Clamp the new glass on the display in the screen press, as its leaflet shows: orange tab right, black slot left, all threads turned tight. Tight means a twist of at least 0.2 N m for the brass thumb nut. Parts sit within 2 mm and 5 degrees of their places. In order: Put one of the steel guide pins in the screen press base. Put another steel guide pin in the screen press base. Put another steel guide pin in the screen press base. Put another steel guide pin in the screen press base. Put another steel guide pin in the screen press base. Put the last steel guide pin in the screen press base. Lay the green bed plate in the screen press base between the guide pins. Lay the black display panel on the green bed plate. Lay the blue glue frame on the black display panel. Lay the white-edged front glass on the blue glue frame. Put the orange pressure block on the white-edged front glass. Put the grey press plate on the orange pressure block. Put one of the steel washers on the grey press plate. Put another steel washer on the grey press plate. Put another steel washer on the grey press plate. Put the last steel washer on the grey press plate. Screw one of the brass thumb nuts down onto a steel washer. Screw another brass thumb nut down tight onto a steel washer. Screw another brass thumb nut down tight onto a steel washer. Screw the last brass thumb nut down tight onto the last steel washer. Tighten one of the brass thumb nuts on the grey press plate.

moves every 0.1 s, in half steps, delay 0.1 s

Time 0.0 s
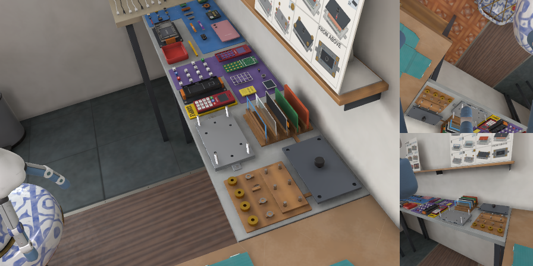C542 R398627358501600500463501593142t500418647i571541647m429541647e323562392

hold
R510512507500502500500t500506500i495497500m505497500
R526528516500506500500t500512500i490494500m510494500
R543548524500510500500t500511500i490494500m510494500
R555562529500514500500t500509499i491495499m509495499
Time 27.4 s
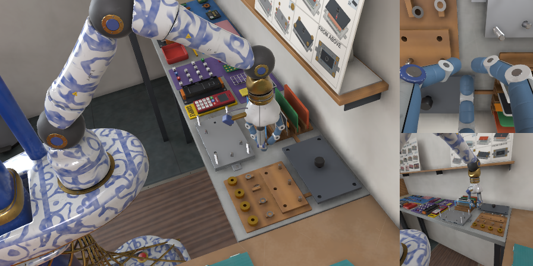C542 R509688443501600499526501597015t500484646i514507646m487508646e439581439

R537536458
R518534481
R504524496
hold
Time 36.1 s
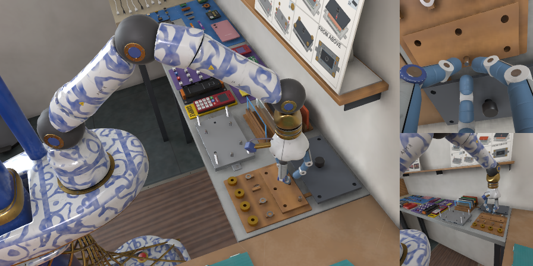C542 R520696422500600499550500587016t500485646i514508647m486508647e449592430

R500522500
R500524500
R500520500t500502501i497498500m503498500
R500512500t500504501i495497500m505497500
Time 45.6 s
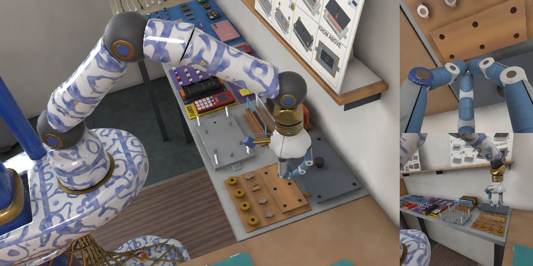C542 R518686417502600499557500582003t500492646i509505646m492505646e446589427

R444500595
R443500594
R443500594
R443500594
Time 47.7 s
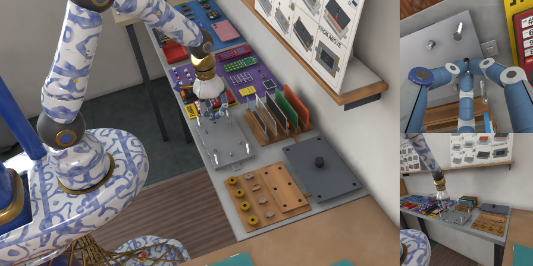C542 R473697490500600499557501582003t500492646i509506646m492505646e426576459

R500508497
R500510497
R501512499
R501512499
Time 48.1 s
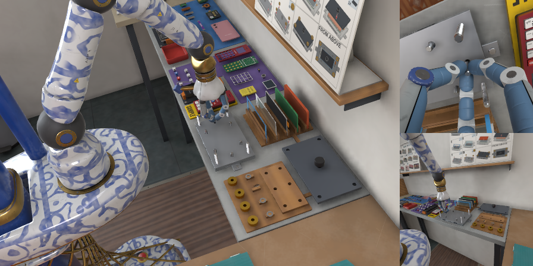C542 R473698490500600499557501582003t500492646i509506646m492505646e427576460

R500510500
R500510500
R500512500
R500510500
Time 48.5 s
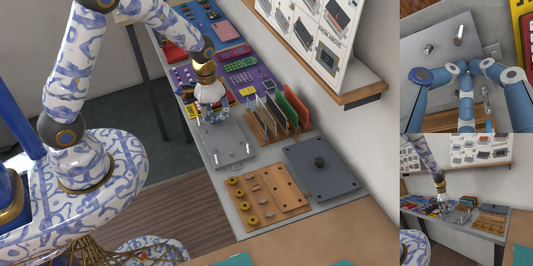C542 R473701490500600499557501582003t500492646i509506646m492505646e428577460

R500500500
hold
R500500500
hold
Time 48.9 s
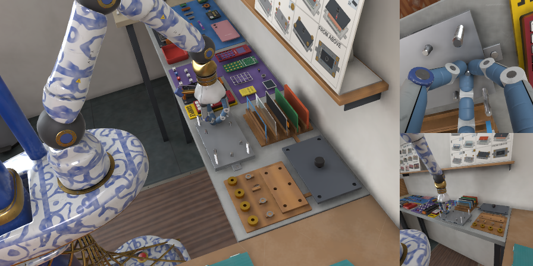C542 R473701490500600499557501582003t500492646i509506646m492505646e429578461

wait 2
Rt500507496i491495495m509495494
Rt500503498i496497497m505498497
Rt500499500i500501500m500500501
Ri501501500m499500500
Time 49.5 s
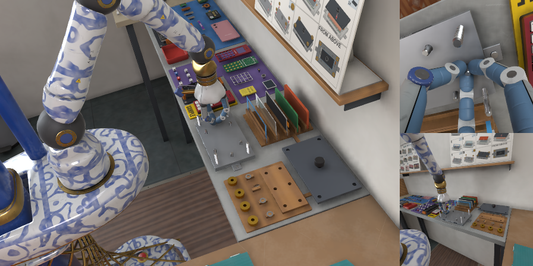C542 R473701490500600499557501582004t500491646i510506646m492505646e429578461

Rt500499500i501501500m498501500
Rt500498500i501501500m498501500
Rt500497500i503502500m497502500
Rt500496500m496502500
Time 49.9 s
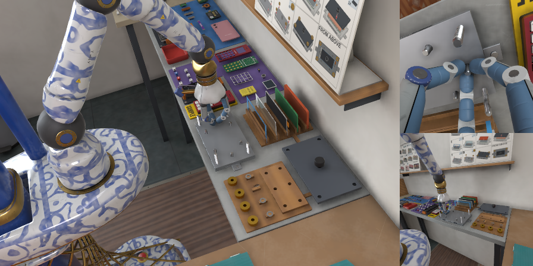C542 R473701490500600499557501582008t500489646i511507646m490506646e428578460

hold
Rm498501500
Ri501501500
R500482500
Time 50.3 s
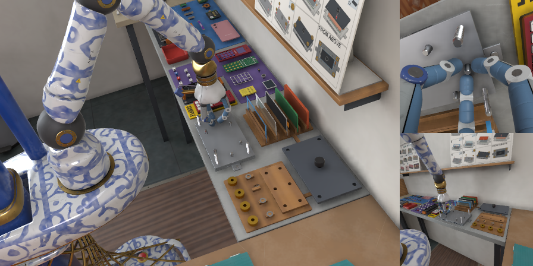C542 R473701490500600499557501582014t500486646i513508646m487508646e429578461

R500456500t500499500i501501500
R512436492501494499500t500498500m499500500
R535428483503486494500
R558438472501478490500
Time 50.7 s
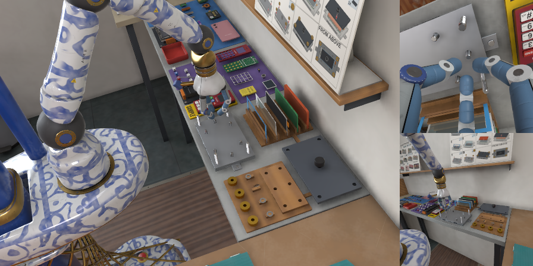C542 R475691489501600500555499584016t500484646i514509646m486508646e425574458

R574454465501472487500i500500501
R584468463501470484500
R587474466502472483500
R593480477502476480500
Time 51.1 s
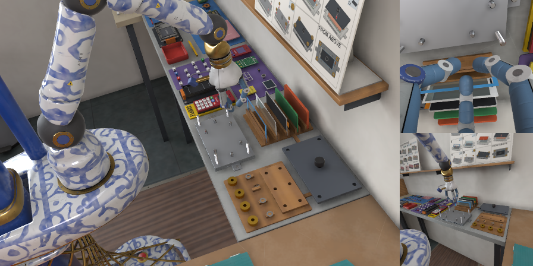C542 R491682482511599502537494593017t500484646i515509647m486508646e424573452

R597490492502482477500
R597500511502488477500m500501501
R593508524505494477500
R576510524505500480500
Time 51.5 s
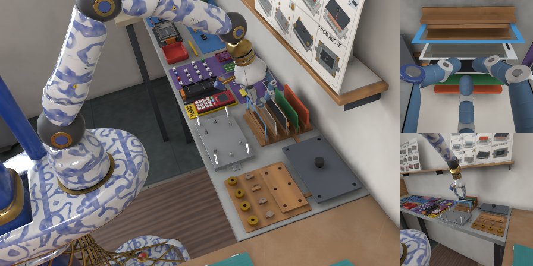C542 R512680482525597506524488596017t500484646i514509647m486508647e431577450

R552506518502500486500
R527504512503500491500
hold
hold
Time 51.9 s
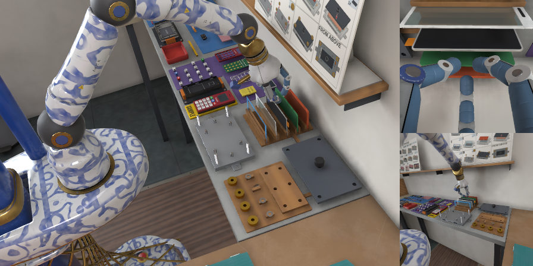C542 R522681485533594509522483596017t500484646i514509647m486509647e437581452

hold
hold
R501502501
R513514504
R521526506
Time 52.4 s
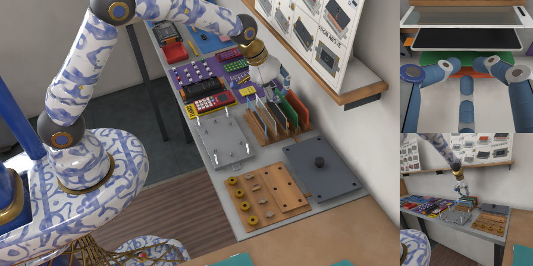C542 R522681485533594509522483596017t500484646i514509647m486509647e437581453

R521530506
R514528505501502499500
R507522501
R503518500t500502501i497498500m503498500
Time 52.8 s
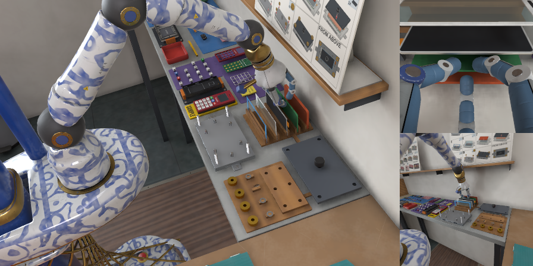C542 R526687487533594509523483596017t500484646i514509647m486509647e442586454

R501512499t500504501i495497500m505497500
R501506501t500505500i495497500m505497500
Rt500506499i495497499m505496499
R500500500t500506499i494497499m501499499
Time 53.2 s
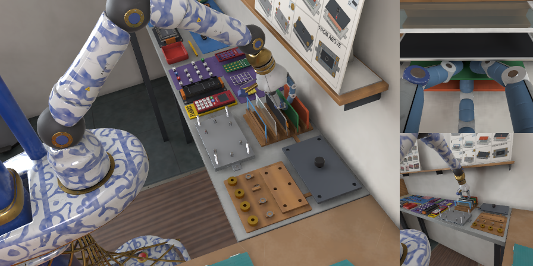C542 R527690487533594509523483596010t500487647i512506647m489507648e443587455

Rt500505500i494497499
Rt500505500i494498500
Rt500502499i496499498m505497498
Rt500505496i492496494m511494494
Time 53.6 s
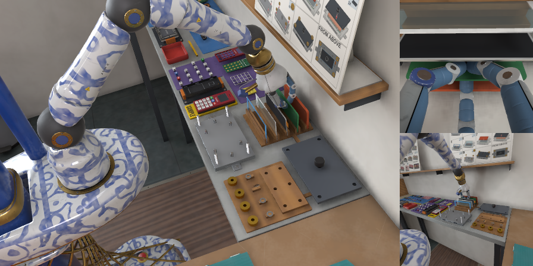C542 R527690487533594509523483596005t500492648i508504648m488507648e443587455

Rt500508495i488495492m514492493
R500498500
R500488500i489496494m513492493
R500476500t500509495i488495493m514491492
R499466499t500510495i486494492m516490491
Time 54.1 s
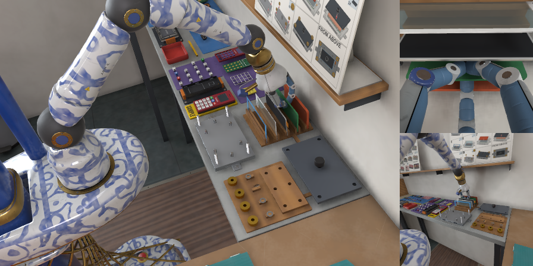C542 R527689487533594509523483596002t500492646i507502646m489507647e442587454

R494460497t500510494m516490490
R480438495
R463422490497500503500t500509495i489496493m511492492
R446432482495500514500t500508496i490497494m510493494
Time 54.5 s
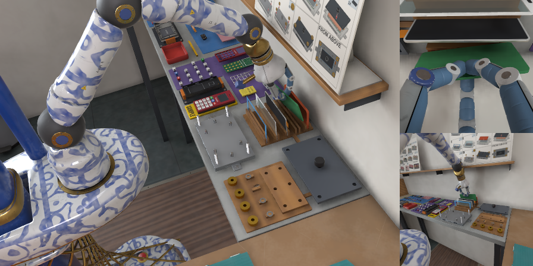C542 R525680486534594509523483596001t500492646i507501646m492506647e438582453

R436458478494500527500i488496493m511492493
R434482477493500534500t500510495i487495492m513491492
R433494478490500537500
R434500480490500537500
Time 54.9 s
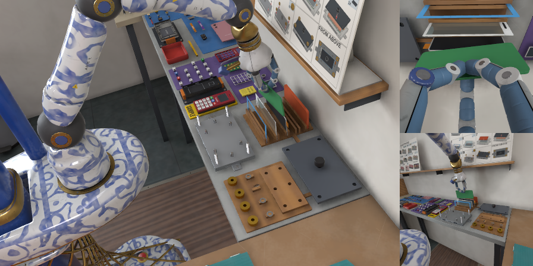C542 R512670482519598505525490596001t500492646i507502646m491506646e431576450

R436506478490500537500
R431516477490500537500
R430530478490500537500
R431544480490500537500
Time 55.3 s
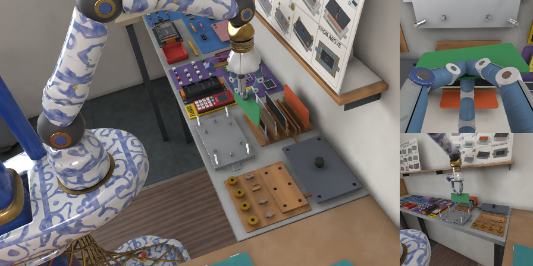C542 R497672477494600498526504597001t500493646i507502646m491506646e432577449

R434554480490500537500
R449546485493500529500
R466530490495500517500
R481514494497500509500t500509495i489496493m511492493
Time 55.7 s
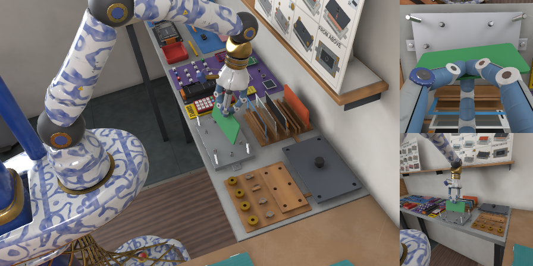C542 R483681473471595491523516596001t500493646i507502646m491506646e437581450

Rt500507496i491497495m509493494
R500500500
hold
R499502499
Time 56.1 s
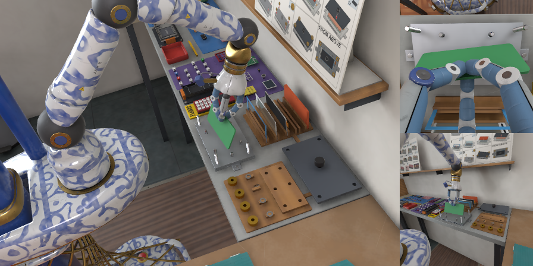C542 R481683472467594490523518596001t500492646i507502646m491506646e438582450

R490510496497508497500
R483518495496516496500
R481520496496516496500
R484520496497512497500i490496494m510492494
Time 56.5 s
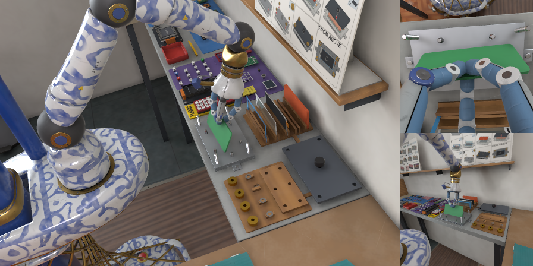C542 R479686471468594491530519594001t500492646i507502646m491506646e437581450

R489516498i490497495m510493495
R491512497t500505497i493498496m507495496
Rt500502499i498499499m503498499
Rt500499500i501500500m500500499
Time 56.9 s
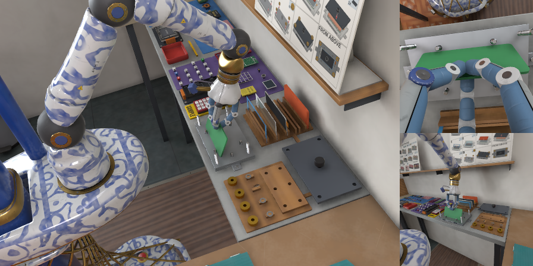C542 R477689471469595491533520592002t500492646i507502646m491507647e437581451

Rt500499500i501501500m499501500
Rt500498500i501501500m498501500
hold
Rt500498500i501501500
R497500500500498500500t500497500i502502500m498501500
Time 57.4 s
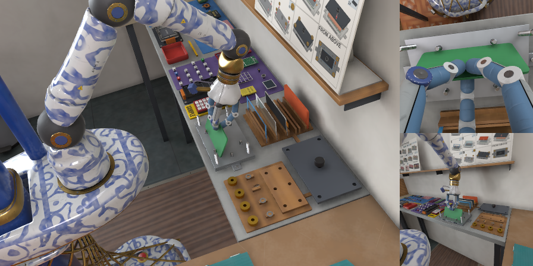C542 R477689471469595491533520592006t500490646i509502646m489508647e437581451

R497502500501496501500t500498500i502501500
R500504500501494501500t500495500i505504500m496501499
R504506501501494501500t500498500i503503500m498500499
R507508501501494501500t500495500i505505501m495502500
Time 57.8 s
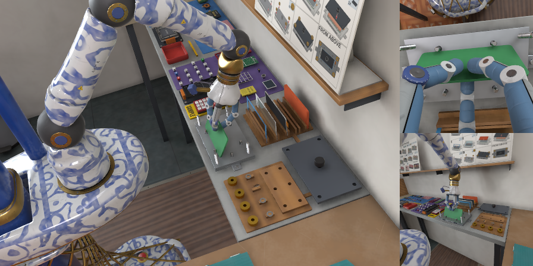C542 R476690471468594491531519593012t500486646i511504646m487509647e437581451

R507508501501494501500t500497500m497501500
R507510501501494501500t500494500i505504500m495502500
R507512501501494501500t500497500i503502500m498501500
R506514500501494501500t500494500i505503500m495503500
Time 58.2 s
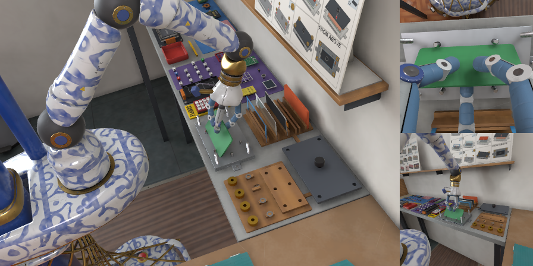C542 R478691471468594490526519595023t500481646i516509647m482511646e439583451

R504514498501494501500t500497500i503502500m497501500
R503514500t500494500i506503500m494503500
R503514500m496502500
R500508500i503502500
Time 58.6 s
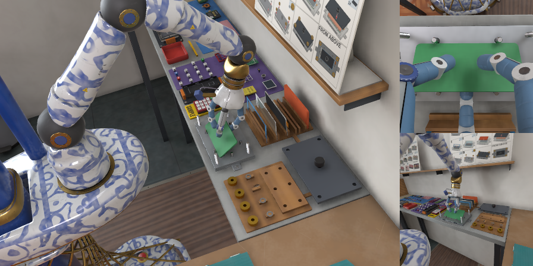C542 R479695471467594490522518596034t500476646i521512647m477513647e441585451

hold
hold
hold
R500504500t500497500i502502500m498501500
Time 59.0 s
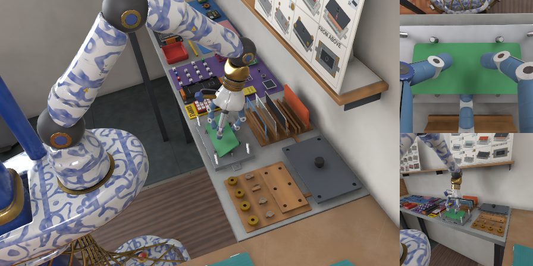C542 R479696471467594490523518596040t500473646i524514647m474515647e442586451

R499510499i503502500
R499512499t500495500i504502500m496502500
R499510499t500497500
R506506500
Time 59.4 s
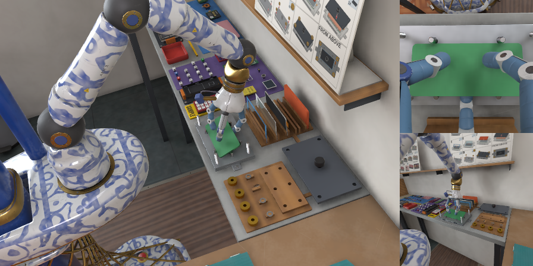C542 R479697471467594490523518596047t500469646i526515647m472516647e443586452

R513502504
R514500505
R513500504
R511500502
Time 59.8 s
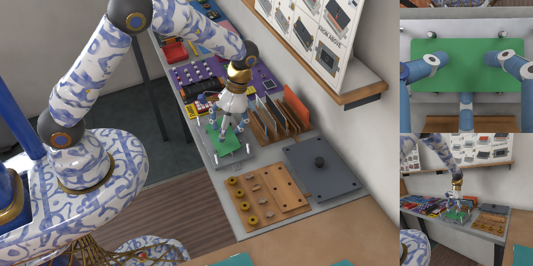C542 R481698472467594490523518596050t500468647i528516647m470517647e444588452

R509500503
R506500503
R506500503
hold
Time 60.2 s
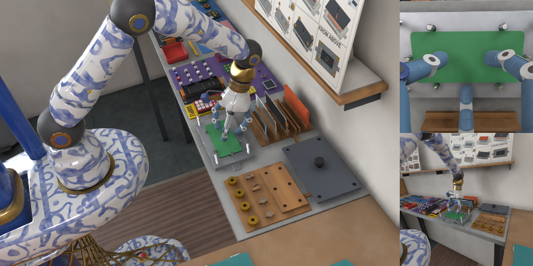C542 R482698472467594490523518596050t500468647i528516647m470517647e445589452

hold
hold
R503472500t500505500i495497500m505497500
R510444501500498497500t500511500i490494500m510495500
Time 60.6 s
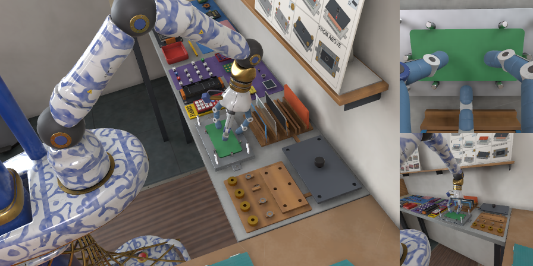C542 R483698472467594490523518596050t500468647i528516647m470517647e445589452

R520428505504500490500t500512500i489494500m511494500
R531428510506500481500t500511500i490494500m511494500
R536446511508500474500t500505500i495497500m505497500
R536468511507500469500t500503500i497498500m505497500
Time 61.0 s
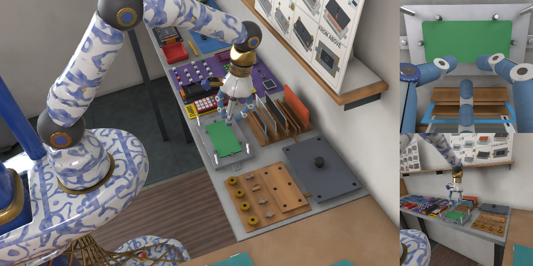C542 R487685474474596492524514596025t500480647i518510647m481511647e439583451

R536482511509500467500t500503499i495498498m504497498
R539488511509500467500t500501500i499500500m502499500
R544494514510500466500
R553498517510500466500
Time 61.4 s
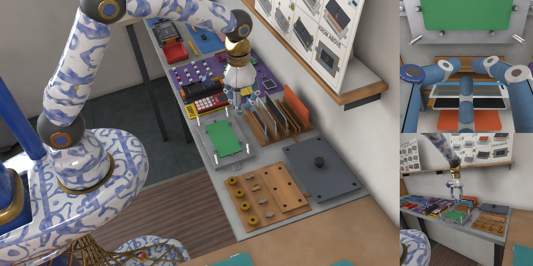C542 R496680476497600498525502597015t500484646i513508646m486508646e433578449

R566502523509500467500
R573506527507500471500
R562508522506500479500
R542506514504500487500
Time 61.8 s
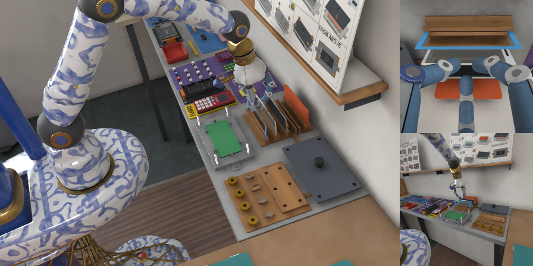C542 R510680481519598505525490596017t500483647i514508647m485508647e433578450

R520502508501500493500
hold
R500500500
hold
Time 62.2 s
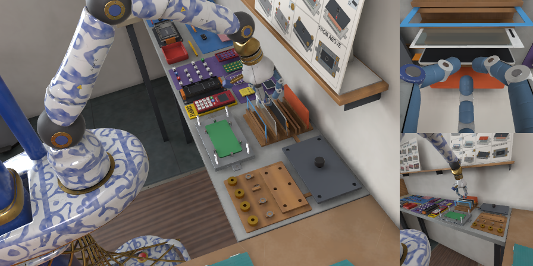C542 R515681483525597506524488596017t500483647i514508647m485508647e435580451

R503504500
R509516503
R517526505
R517530505
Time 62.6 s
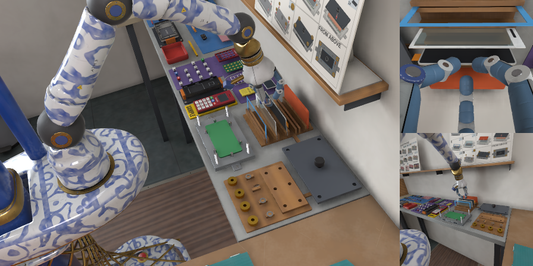C542 R516682484525597506524487596017t500483647i514508647m485508647e436581452

R509526503501500499500
R503522500
R501516499t500503500i497498500m503498500
R503512500t500505500i495497500m505497500
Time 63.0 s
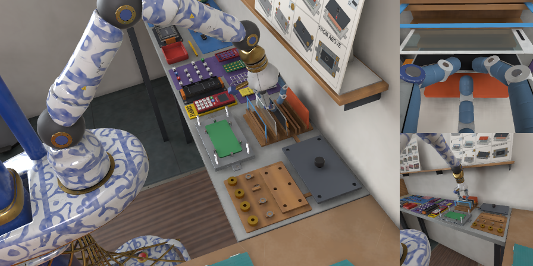C542 R519688484526596507524487596017t500483647i514508647m485508647e440584453

Rt500505500m505497500
Rt500505500i495497500m505497500
R500500500t500505500i495497500m505497500
Rt500505500i495497499m501499499
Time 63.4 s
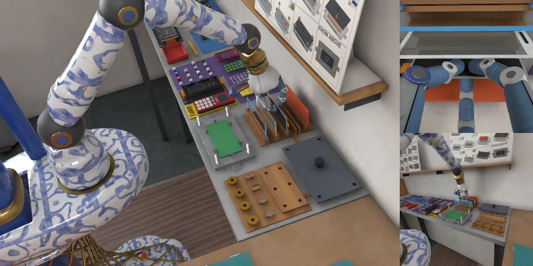C542 R519690484526596507524487596007t500489647i510506647m490506647e440585453

Rt500506500i495497499
Rt500503498i495497497m507496496
Rt500506496i490495494m513492494
Rt500510493i486492490m518490490
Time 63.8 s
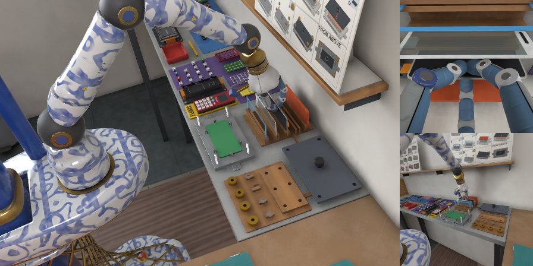C542 R519690484526596507524487596002t500493648i507504648m489506648e441585453

R500498500i485493490
R500488500
R500474500
R497464500
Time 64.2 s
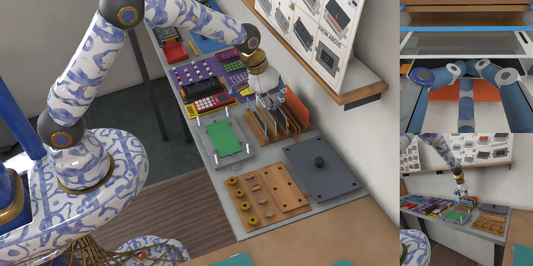C542 R519689484526596507524487596000t500493646i507502646m491505647e440584453

R491456497
R479434494500500503500
R464418489499500507500
R450434483494500519500
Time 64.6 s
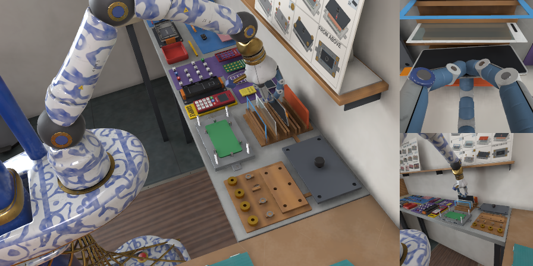C542 R517679484525597507524487596000t500493646i506502646m492505647e435580451

R440466480491500530500
R438490478490500537500
R437502477490500537500
R434516477489500539500
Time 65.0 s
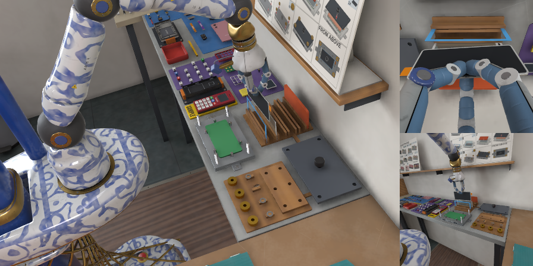C542 R505670479508600502526496597000t500493646i506502646m492505647e430576449

R433530478489500539500
R431546480490500537500
R431556480491500536500
R446546485493500529500
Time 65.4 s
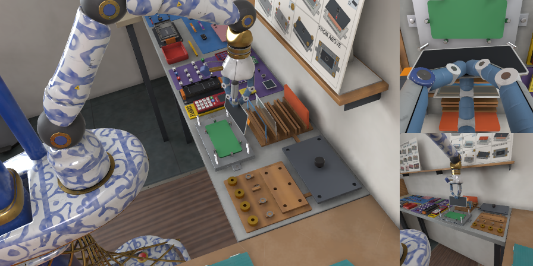C542 R490676475482598494525510596000t500493646i506502646m492505647e434578449

R466532490495500520500
R483516495
hold
hold
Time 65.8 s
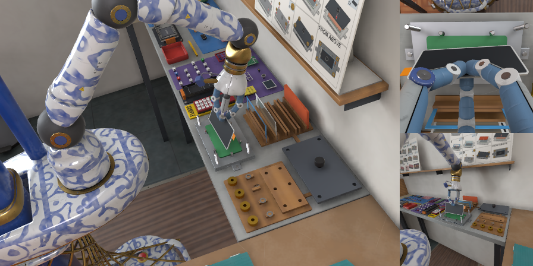C542 R481683472468594491522517596000t500493646i506502646m492505647e438582450

hold
R487506496500504497500
R477514492500508494500
R479516494500508494500
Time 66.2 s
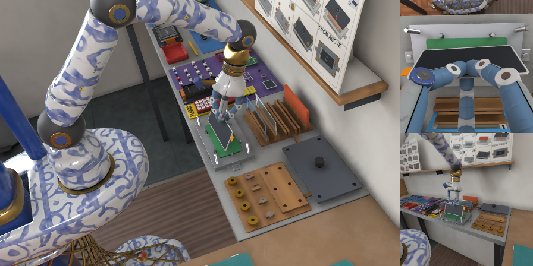C542 R480684471469595491525517595000t500493646i506502646m492505647e437581450

R486514495
R491512497500502500500
R493510499t500507496i489495494m512493493
Rt500502499i496498498m504497498
